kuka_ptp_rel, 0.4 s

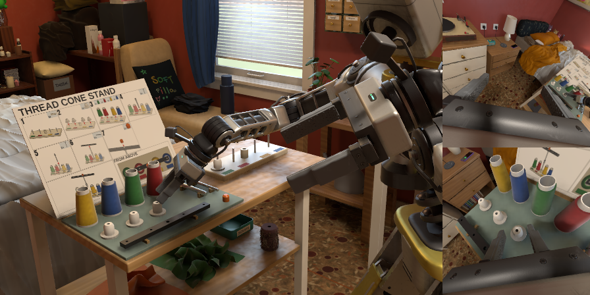R joints 44 49 -54 107 -148 63 45, 554 -213 861, 69 10 -72, 14 -99 0, 46. L joints -15 65 84 139 -85 96 31, 299 381 1184, 88 -9 -46, -3 -99 12, 110. Torso joints 376. Base. Camera 371 958 1407, 2 -94 -34, -100 -1 -4

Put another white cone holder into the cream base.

R: PTP_REL {A1 -1.77, A2 -2.12, A3 -0.96, A4 -4.38, A5 -2.54, A6 -3.71, A7 -0.37}
L: PTP_REL {A1 0.02, A2 0.01, A3 0.05, A4 0.03, A5 0.04, A6 0.04, A7 0.03}
